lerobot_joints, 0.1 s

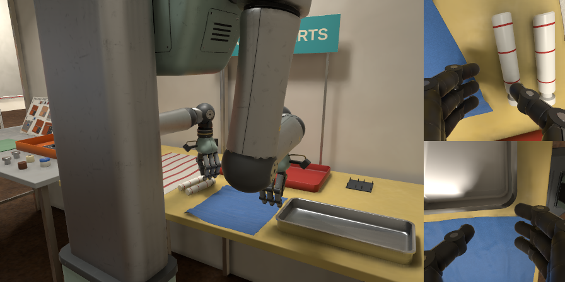R joints -11 -5 -7 109 -40 -101 -136, 373 -116 897, 0 0 -100, -100 -3 0, 48, tips 0 -33 145, 23 32 147, 0 32 147, -23 32 147. L joints 4 -3 5 92 -26 -96 -93, 478 214 873, -1 -1 -100, 41 91 -1, 36, tips 0 28 145, 23 -26 147, 0 -26 147, -23 -26 146. Torso joints 935. Base. Camera -428 -439 1281, 80 55 -24, 56 -83 -2
{"right_j1.pos": -11.0, "right_j2.pos": -5.3, "right_j3.pos": -7.3, "right_j4.pos": 108.8, "right_j5.pos": -39.9, "right_j6.pos": -100.6, "right_j7.pos": -136.3, "right_grip.pos": 38, "right_thumb_x.pos": 0.0, "right_thumb_y.pos": -33.4, "right_thumb_z.pos": 144.8, "right_index_x.pos": 23.0, "right_index_y.pos": 32.2, "right_index_z.pos": 147.1, "right_middle_x.pos": 0.0, "right_middle_y.pos": 32.2, "right_middle_z.pos": 146.9, "right_ring_x.pos": -23.0, "right_ring_y.pos": 31.8, "right_ring_z.pos": 146.7, "left_j1.pos": 3.7, "left_j2.pos": -2.8, "left_j3.pos": 4.9, "left_j4.pos": 91.5, "left_j5.pos": -26.1, "left_j6.pos": -96.1, "left_j7.pos": -92.7, "left_grip.pos": 28, "left_thumb_x.pos": 0.0, "left_thumb_y.pos": 27.6, "left_thumb_z.pos": 145.3, "left_index_x.pos": 23.0, "left_index_y.pos": -25.9, "left_index_z.pos": 146.7, "left_middle_x.pos": 0.0, "left_middle_y.pos": -25.9, "left_middle_z.pos": 146.6, "left_ring_x.pos": -23.0, "left_ring_y.pos": -25.9, "left_ring_z.pos": 146.4, "t1.pos": 935.3, "forward.pos": 0.0, "left.pos": 0.0, "turn_left.pos": 0.0}

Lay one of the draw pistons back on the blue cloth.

{"right_j1.pos": -15.8, "right_j2.pos": -5.2, "right_j3.pos": -5.1, "right_j4.pos": 113.3, "right_j5.pos": -41.0, "right_j6.pos": -100.2, "right_j7.pos": -138.0, "right_grip.pos": 38, "right_thumb_x.pos": 0.0, "right_thumb_y.pos": -33.3, "right_thumb_z.pos": 144.7, "right_index_x.pos": 23.0, "right_index_y.pos": 32.3, "right_index_z.pos": 147.0, "right_middle_x.pos": 0.0, "right_middle_y.pos": 32.3, "right_middle_z.pos": 146.9, "right_ring_x.pos": -23.0, "right_ring_y.pos": 31.7, "right_ring_z.pos": 146.6, "left_j1.pos": 2.6, "left_j2.pos": -1.8, "left_j3.pos": 5.3, "left_j4.pos": 92.4, "left_j5.pos": -21.3, "left_j6.pos": -95.6, "left_j7.pos": -85.5, "left_grip.pos": 29, "left_thumb_x.pos": 0.0, "left_thumb_y.pos": 27.8, "left_thumb_z.pos": 145.3, "left_index_x.pos": 23.0, "left_index_y.pos": -25.6, "left_index_z.pos": 146.6, "left_middle_x.pos": 0.0, "left_middle_y.pos": -26.0, "left_middle_z.pos": 146.5, "left_ring_x.pos": -23.0, "left_ring_y.pos": -26.0, "left_ring_z.pos": 146.4, "t1.pos": 935.3, "forward.pos": -0.1, "left.pos": 0.0, "turn_left.pos": 0.0}
